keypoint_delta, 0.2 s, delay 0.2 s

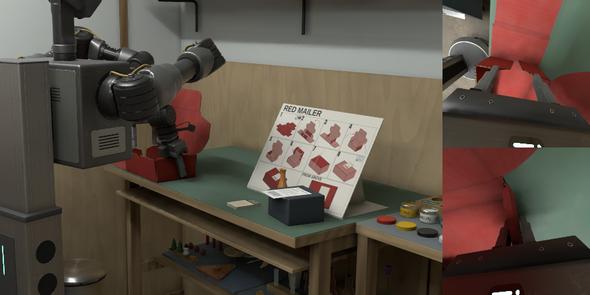R -137 505 2186, 27 94 20, 59 0 -80, 19. L -277 434 2359, 0 100 0, 82 0 57, 72. Base. Camera 530, 0 19 98, 100 0 0

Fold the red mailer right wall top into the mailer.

R494498497500500505504500496 L502510502495501495505500501
